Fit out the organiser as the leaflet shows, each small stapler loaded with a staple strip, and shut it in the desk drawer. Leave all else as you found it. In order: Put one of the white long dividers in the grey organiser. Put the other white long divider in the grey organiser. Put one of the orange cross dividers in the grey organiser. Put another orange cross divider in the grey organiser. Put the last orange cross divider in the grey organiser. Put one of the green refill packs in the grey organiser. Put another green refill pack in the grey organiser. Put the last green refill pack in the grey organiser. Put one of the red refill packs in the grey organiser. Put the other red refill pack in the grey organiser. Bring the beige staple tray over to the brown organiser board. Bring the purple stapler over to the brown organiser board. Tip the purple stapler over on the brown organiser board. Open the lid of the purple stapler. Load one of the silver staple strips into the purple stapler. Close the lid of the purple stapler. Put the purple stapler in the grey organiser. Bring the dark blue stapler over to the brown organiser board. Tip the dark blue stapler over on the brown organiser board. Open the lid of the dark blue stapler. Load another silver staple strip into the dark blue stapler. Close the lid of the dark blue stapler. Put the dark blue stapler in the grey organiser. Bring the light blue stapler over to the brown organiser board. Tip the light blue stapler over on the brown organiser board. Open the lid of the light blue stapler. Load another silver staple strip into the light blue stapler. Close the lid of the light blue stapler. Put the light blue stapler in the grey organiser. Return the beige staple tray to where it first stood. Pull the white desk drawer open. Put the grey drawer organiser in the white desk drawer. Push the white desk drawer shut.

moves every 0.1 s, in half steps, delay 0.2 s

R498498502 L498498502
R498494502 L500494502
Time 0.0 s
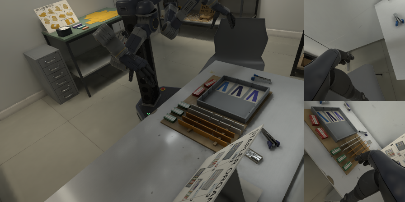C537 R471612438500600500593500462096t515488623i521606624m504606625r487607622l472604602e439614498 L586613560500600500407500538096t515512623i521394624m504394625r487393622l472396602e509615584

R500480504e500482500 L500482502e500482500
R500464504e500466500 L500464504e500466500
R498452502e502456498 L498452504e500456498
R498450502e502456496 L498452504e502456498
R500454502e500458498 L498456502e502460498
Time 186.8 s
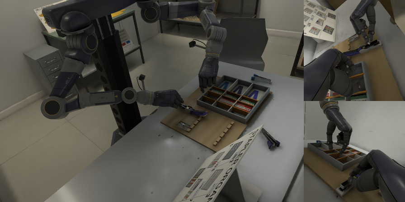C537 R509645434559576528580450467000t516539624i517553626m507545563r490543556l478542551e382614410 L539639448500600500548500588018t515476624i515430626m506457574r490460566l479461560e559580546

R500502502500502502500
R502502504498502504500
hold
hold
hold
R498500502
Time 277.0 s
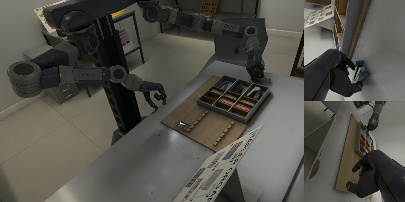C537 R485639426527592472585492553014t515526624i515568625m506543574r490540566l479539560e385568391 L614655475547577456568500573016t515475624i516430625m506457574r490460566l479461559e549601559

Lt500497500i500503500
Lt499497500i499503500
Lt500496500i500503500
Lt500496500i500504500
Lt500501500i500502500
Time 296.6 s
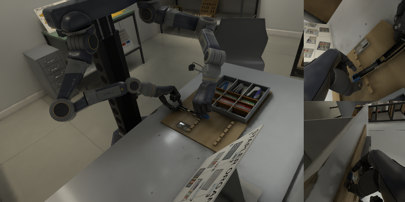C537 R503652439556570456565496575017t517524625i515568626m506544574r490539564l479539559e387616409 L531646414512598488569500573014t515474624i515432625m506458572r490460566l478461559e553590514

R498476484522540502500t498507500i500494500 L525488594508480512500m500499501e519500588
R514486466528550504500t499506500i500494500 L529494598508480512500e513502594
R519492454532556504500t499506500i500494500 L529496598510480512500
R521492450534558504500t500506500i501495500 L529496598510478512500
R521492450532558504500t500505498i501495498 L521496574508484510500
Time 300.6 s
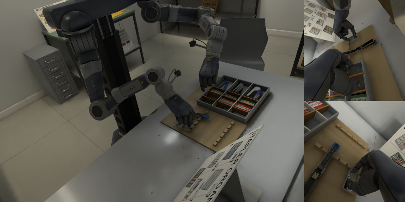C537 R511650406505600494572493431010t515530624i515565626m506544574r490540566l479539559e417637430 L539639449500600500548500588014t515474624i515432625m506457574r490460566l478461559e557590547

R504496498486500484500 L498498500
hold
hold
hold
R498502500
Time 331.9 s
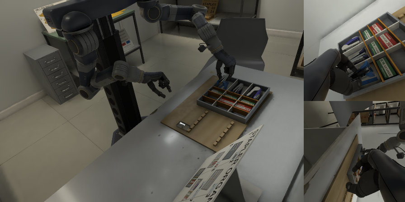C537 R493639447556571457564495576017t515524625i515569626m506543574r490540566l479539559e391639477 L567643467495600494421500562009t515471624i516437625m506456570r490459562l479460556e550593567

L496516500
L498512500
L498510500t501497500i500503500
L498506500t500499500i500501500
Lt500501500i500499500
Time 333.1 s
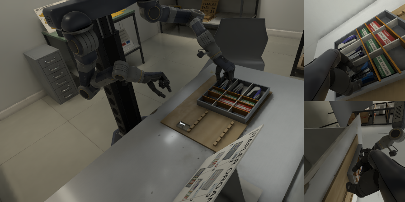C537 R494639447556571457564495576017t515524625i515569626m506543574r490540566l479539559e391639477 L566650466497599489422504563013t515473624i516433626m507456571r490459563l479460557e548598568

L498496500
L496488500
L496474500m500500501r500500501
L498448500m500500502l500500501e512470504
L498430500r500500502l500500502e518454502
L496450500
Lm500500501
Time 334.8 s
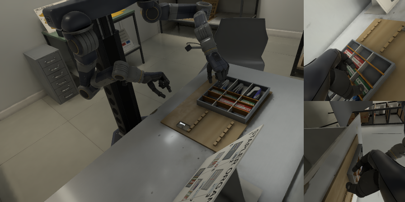C537 R494639447556571457565495576017t515524625i515569626m506543574r490540566l479539559e391638477 L547637446495600493468505594029t515484624i515423625m507456574r490460566l478461559e557584551

L421494423502560496500e505488404
L423492421500560496500e497494400
L423494423500562496500e489500400
L423496425500562494500
L423494425500560494500
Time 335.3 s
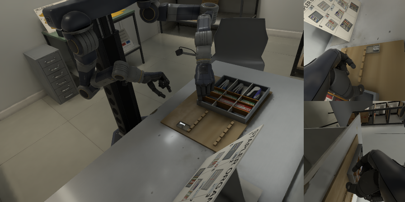C537 R493639447556571457565495576017t515524625i515569626m506543574r490540566l479539559e391639477 L526635424497600498526503596030t515484624i515423625m507456574r490460566l478461559e558582524

L427498429502560496500
L437508437502554496500e449508401
L458532461500532498500e461514438
L482550484498512498500e478526478
L498546498
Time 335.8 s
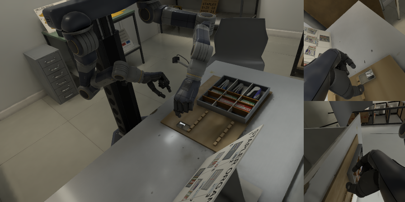C537 R493639446556571457565495576017t515524625i515569626m506543574r490540566l479539559e391639477 L508638406500600501569500573030t515484624i515423625m507456574r490460566l478461559e547585497

L500528502
L500514502
hold
hold
hold
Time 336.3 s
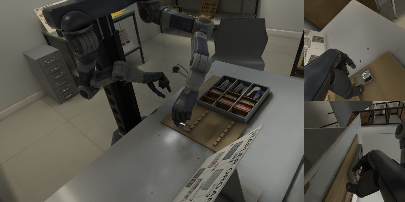C537 R493639447556571457564495576017t515524625i515569626m506543574r490540566l479539559e390638477 L508645405500600500569500572030t515484624i515423625m507456574r490460566l478461559e545589497

hold
R472498466 L500516504500498500500
R445500429 L502532504500496502500
R437500417 L500534502
R441500423 L500526500500498500500t500495500i500503500
R463500454 L500514502t500494500i500504500
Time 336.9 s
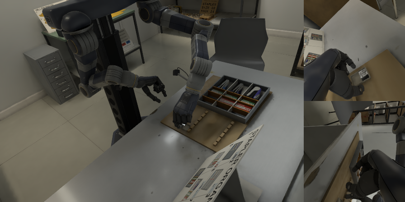C537 R484639434557570457564495576017t515524625i515569626m506543574r490540566l479539559e393638481 L508651405499600500568501573030t515484624i515423625m507456574r490460566l478461559e544593498

R488500486
Lt500496500i500503500
L498498502t499496500i499503500
Lt499496500i499504500
Lt500496500
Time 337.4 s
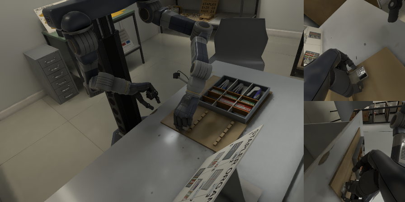C537 R480639428557570457564495576017t515524625i515569626m506543574r490540566l479539559e396639480 L508653406500600500568500574020t515477624i515428625m507456574r490460566l478461559e544594498

Lt500500499i500504500
Lt500496499i501503500
Lt500494499i501504499m500500497r500500497l501500498
R494498494 L500496502
R472500464 L500480502t501494499i501505499m500500497r500500497l501500497e506484498
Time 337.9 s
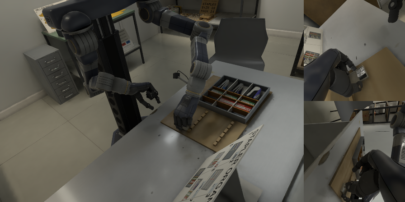C537 R480639428556571457564495576017t515524625i515569626m506543574r490540566l479539559e396639480 L508653405500600500568500574017t515475624i515430625m507456573r490459565l479461559e544593498

R453500441 L500460504m500500497r500500497
R465500456 L504446512500492500500m500500497l500500498
R488500486 L506442520500482500500m500500497r500499498l500499498
R498498500 L506462522500462500500
L506484518500442500500e524460526
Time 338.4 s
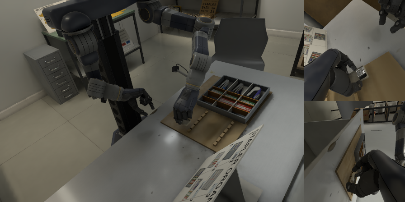C537 R473639419557570457564495576017t515524625i515569626m506543574r490540566l479539559e403641477 L509642407500600500563500578016t515474624i516430625m507456568r490459561l479460555e548587501

L506494516500434500500
L504496518500432500500
L504498520502432500500
L506498520502430502500
L506498520500430500500
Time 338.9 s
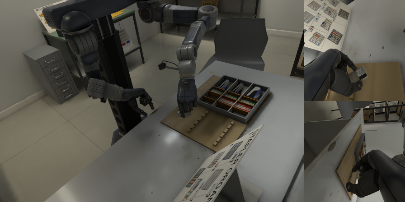C537 R473639419556571457564495576017t515524625i515569626m506543574r490540566l479539559e403641477 L511640412500600500507499600016t515474624i516430625m507456567r490459560l479460554e553578506

L508498522500432500500e492504484
L508498522500432500500e486504474
L508498522500430500500e482506468
L506500524500430500500e478510464
L506500524502432498500e474510460
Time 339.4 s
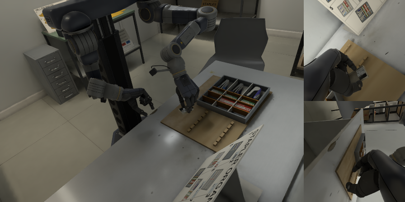C537 R473639419556571457564495576017t515524625i515569626m506543574r490540566l479539559e403641477 L513640418499600499444500583016t515474624i516430625m507456567r490459560l479460554e550579501

L508500524502432500500e472516462
L508500524502432500500e472514464
L506504522502432500500i500506499m500500499r499499499l500500499e468516462
L504506520502434500500e468520466
L504510518502450500500e476518478
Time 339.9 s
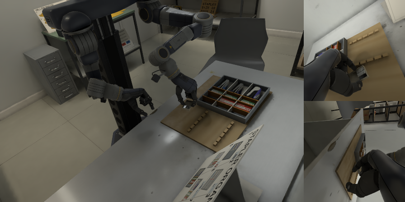C537 R473639419556571457564495576017t515524625i515569626m506543574r490540566l479539559e403641477 L516640424500600499405500532016t515474624i516430625m507456567r490459560l479460554e543583491

L504514514502470500500
L502522510502484500500
L500528506
L498530502
L500526500
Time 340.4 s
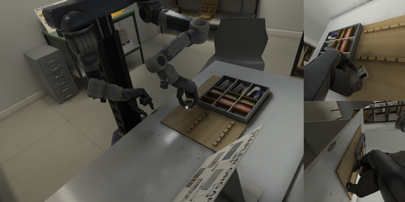C537 R473639419556571457564495576017t515524625i515569626m506543574r490540566l479539559e403641477 L517645427500600500400500505016t515474624i515430625m507456566r490458559l478460553e539588488

L500516502
hold
hold
hold
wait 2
R500500502
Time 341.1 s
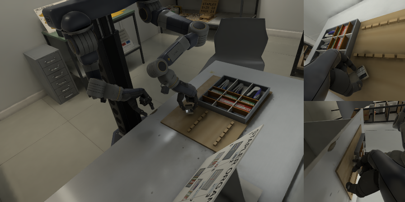C537 R473639419556571457564495576017t515524625i515569626m506543574r490540566l479539559e403641477 L517649427500600500400500506016t515474624i515430625m507456566r490458559l478460553e538590489

hold
hold
R500500502
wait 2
L500504502
L500510502498502500500
L500514502
L498512502
L498510502
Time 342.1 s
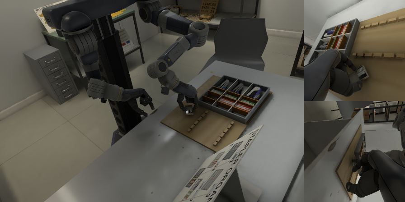C537 R473639419556571457564495576017t515524625i515569626m506543574r490540566l479539559e403641477 L517651427500600500400500507016t515474624i515430625m507456566r490458559l478460553e538591489

L500508502t500497499i500504499
L500504502t500499500i500501500
Lt500501500i500499500
Lt500502500i500498500
Lt500503500i500496500
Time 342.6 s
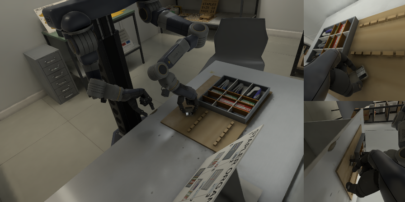C537 R473639419556571457564495576017t515524625i515569626m506543574r490540566l479539559e403641477 L517653427500600500400500506018t515475624i515429625m507456566r490458559l478460553e538592489

Lt500504500i500496500
Lt500504500m500500503r500500502l500500502
Lt500503500m500500505r500500503l500501504
L500496500t500502500m500500506r500500503
L500478500l501501503e504484496
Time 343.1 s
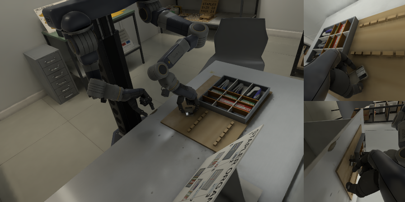C537 R473639419556571457564495576017t515524625i515569626m506543574r490540566l479539559e403641477 L517653427500600500400500507025t515480624i515425625m507456569r490458561l478460556e538592489

L498458502t500501500m499500503r500500502e508472496
L498448504l500500502
L500452502m500500501r500500502l500500501
L500470502r500501501
Lr500501501
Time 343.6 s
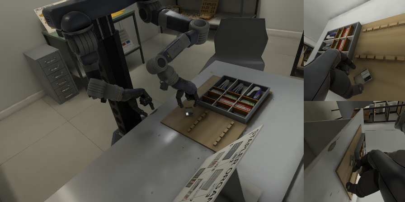C537 R473639419556570457564495576017t515524625i515569626m506543574r490540566l479539559e403641477 L517643427500600499400500507026t515481624i515425625m506457574r490458564l478461559e539587488

Lr500501501
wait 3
L500500502
hold
hold
R546498511506526506500t500497500i500503500 L510468518500508500500e520472514
R592498523514552510500t500492500i500508500 L522440534500518500500e542430531
R604492529514558510500 L535446552500528500500e557420557
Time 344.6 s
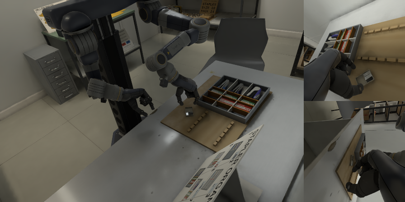C537 R474640419554572456567495574017t515524625i515569626m506543574r490540566l479539559e401641477 L517641427500600500400500507026t515481624i515425625m506456574r490459566l478461559e541584490

R600490527512558508500 L541468565500538500500e563444587
R600492525512558508500 L547480571500544500500e561460609
R604492525512558508500 L549480575500546500500e556472629
R600496523512556506500 L551478579502548500500e544490649
R590508521510552506500 L551478583500550500500
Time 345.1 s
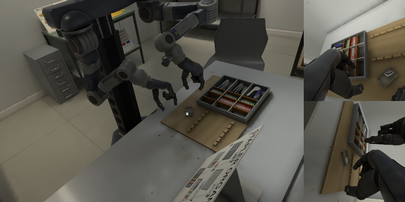C537 R501639425518582446596497528028t515517625i515577626m506543574r490540566l479539559e414644459 L528630443500600500408500540026t515481624i515425625m506456574r490459566l478461559e557569515

R566522515508540504500 L553478585500550500500
R530530510 L553476585500550500500e478472682
R504526502 L541480567500540500500e468474646
R496514500 L518488534500520500500
L504496506
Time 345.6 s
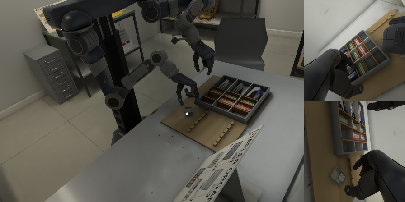C537 R518645429496586450600501494028t515517625i515577626m506543574r490540566l479539559e429642453 L543624466500600500436500577026t515481624i515425625m506456574r490459566l478461559e556564562

hold
hold
hold
hold
R496496500500502500500 L496498502
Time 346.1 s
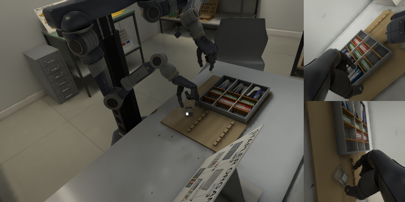C537 R518646429497586450600500494028t515517625i515577626m506543574r490540566l479539559e428642453 L544624468500600500440500580026t515481624i515425625m506456574r490459566l478461559e555564564

L496498500
R496498500
hold
hold
R496518498
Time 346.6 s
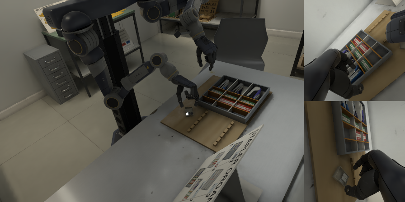C537 R517645429496586450600500493028t515517625i515577626m506543574r490540566l479539559e428642453 L544624468500600500440500580026t515481624i515425625m506456574r490459566l478461559e555564564

R496536494502498500500
R496536496
R496526498
R498514500
hold
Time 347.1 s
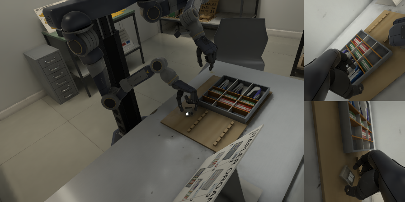C537 R517653428497587451600500494029t515517625i515577626m506543574r490540566l479539559e424643455 L544624468500600500440500580026t515481624i515425625m506456574r490459566l478461559e555564564

hold
Rt500506500i500494500
Rt500507500
Rt500507500i500493500
Rt500505500i500493500
Rt500505500i500493500
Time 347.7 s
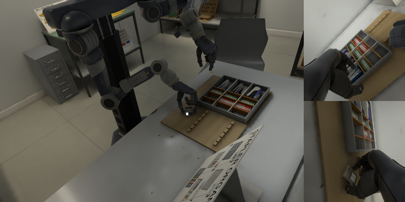C537 R517653428497587451600500494020t515522625i515572626m506543574r490540566l479539559e424643455 L544624468500600500440500580026t515481624i515425625m506456574r490459566l478461559e555564564

Rt499502499i500496499
Rt500506498i501493498m500500498r500500498l500500498
Rm500500497r500500497
R498496500t501508499i501493499m500500497r500500497l500500497
R498480500m500500497r500500497
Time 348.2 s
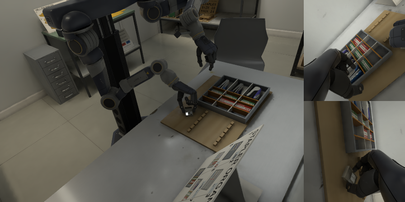C537 R517653428497587451600500494017t515524624i515568626m507543573r490540565l479540558e424643455 L544624468500600500440500580026t515481624i515425625m506456574r490459566l478461559e555564564

R498460500m500500497r500500497l500500498
R498436500
R496424500m500500497r500501498l500501498
R496448500
hold
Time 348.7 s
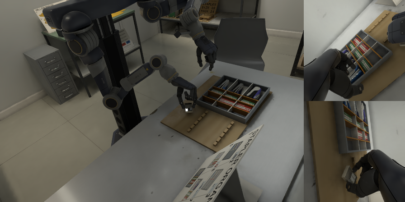C537 R517642428497587451600500494016t515525625i515568626m507543569r490540560l478540555e431641452 L544624468500600500440500580026t515481624i515425625m506456574r490459566l478461559e555564564

R498498500
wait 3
R498500500
R498500498
R498500498
hold
hold
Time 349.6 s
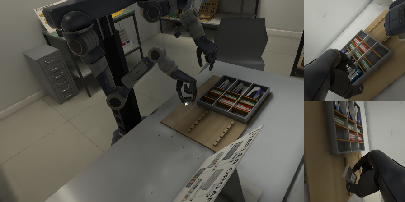C537 R517638428497587451600500494016t515525625i515568626m507543567r490541559l478541554e433640451 L544624468500600500440500580026t515481624i515425625m506456574r490459566l478461559e555564564

B504501500
B515502499
B528504498
B536505498
B535505498
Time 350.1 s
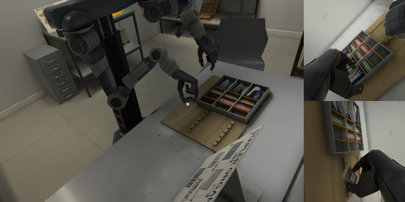C537 R521638424497587450600500494016t515525625i515568626m507543567r490541559l478541554e438640448 L548623465500600500441501580026t515481624i515425625m506456574r490459566l478461559e561564560

B525504498
B510502499
R488492508498500498500
hold
hold
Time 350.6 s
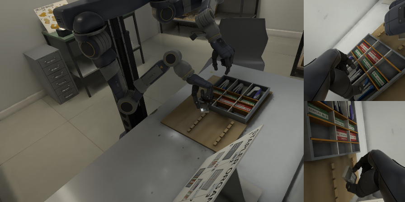C537 R530638417496587450600500493016t515525625i515568626m507543567r490541559l478541554e446641441 L558623458500600500441500581026t515481624i515425625m506456574r490459566l478461559e570563553

hold
hold
hold
hold
hold
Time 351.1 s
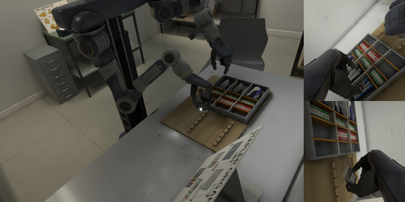C537 R531639417496587450600500493016t515525625i515568626m507543567r490541559l478541554e446640441 L558624458500600500441500581026t515481624i515425625m506456574r490459566l478461559e570564553

hold
R523498460500488500500
R549496421500474500500
R557496407500470500500
R555496407500470498500
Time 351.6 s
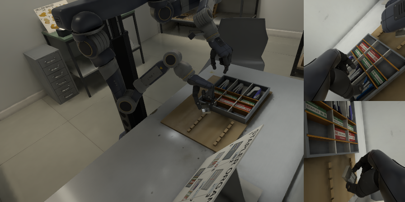C537 R536638409501587450600501502016t515525625i515568626m507543567r490541559l478541554e450639438 L558623458500600500441500581026t515481624i515425625m506456574r490459566l478461559e570564553

R555494407500470498500
R555494407500470498500
R557494407500470498500
R555494407500470498500
R553498409500470496500
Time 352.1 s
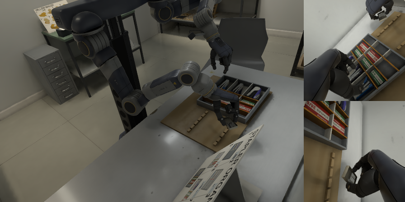C537 R553638384514587453595501530016t515525625i515568626m507543567r490541559l478541554e461630424 L558624458500600500441500581026t515481624i515425625m506456574r490459566l478461559e570564553

R549506417500472496500
R533536444498480498500
R516566470498490498500
R506564488
R500542496
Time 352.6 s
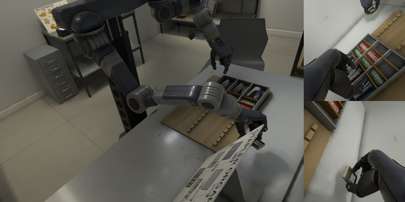C537 R565646366524587457587500549016t515525625i515568626m507543567r490541559l478541554e469618413 L558624458500600500441500581026t515481624i515425625m506456574r490459566l478461559e570564553

R498520500
R496506502
hold
hold
R498510500
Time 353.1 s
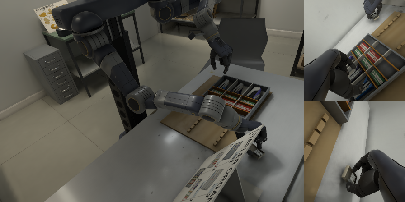C537 R565652366525587457587500549016t515525625i515568626m507543567r490541559l478541554e468619414 L558624458500600500441500581026t515481624i515425625m506456574r490459566l478461559e570564553

R498520500
R498516500
R498508500t501505499i500494499r500501500
Rt500502500i500498500
Rt500499500i500501500r500499500
